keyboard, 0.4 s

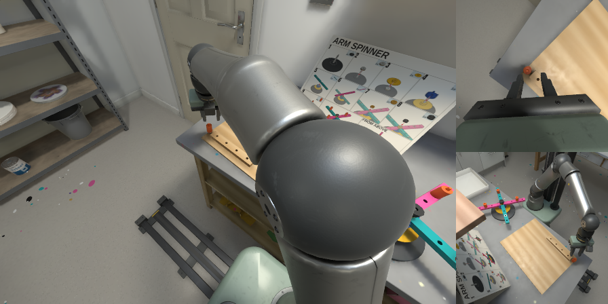R -58 390 465, -2 95 30, 100 0 9, 36. Base. Camera 491, 0 78 62, 100 0 0

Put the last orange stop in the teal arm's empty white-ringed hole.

> a11 f17 w10 q1
